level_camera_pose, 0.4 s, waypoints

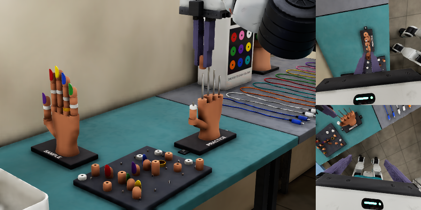R 342 204 1145, 0 100 0, 98 0 19, 128. L 117 317 1277, 0 100 -1, 74 -1 -68, 17. Camera 553, 0 32 95, 100 0 0
R586551536500600500598500519128 L529579569500600499574499432017

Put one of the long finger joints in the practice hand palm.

L529584570500600500574500432000
